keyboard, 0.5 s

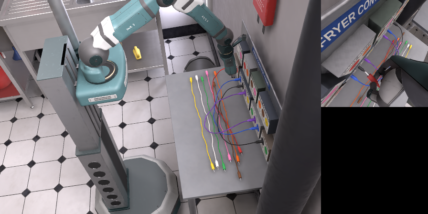R 198 1116 1139, 8 77 63, 8 62 -78, 1, tips 17 35 106, 18 57 107, 7 44 63. Camera 1359, -10 76 64, 99 13 0

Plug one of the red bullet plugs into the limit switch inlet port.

> d9 q2 x1
